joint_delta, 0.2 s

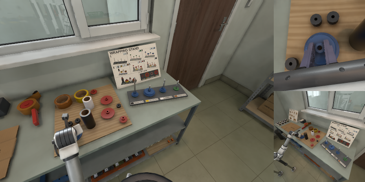R joints -125 23 73 125 160 88 170, 514 437 42, 44 48 -76, 74 -67 0, 22. Torso joints 581. Base. Camera 252 17 659, 72 15 -67, 20 -98 0

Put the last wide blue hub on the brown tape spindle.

R499501499499497499502495
